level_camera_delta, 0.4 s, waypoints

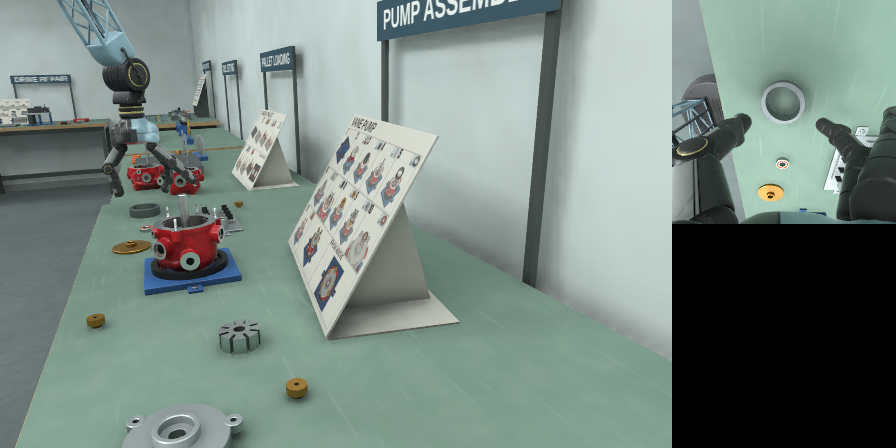R -509 261 1266, 0 100 0, 94 0 33, 89, tips 0 -57 176, 30 125 157, 0 55 178, -30 125 157. Base. Camera 338, -1 28 96, 100 2 0

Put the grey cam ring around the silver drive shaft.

R494521511501499500501t500500500i500500500m500500500r500501500 B500500500
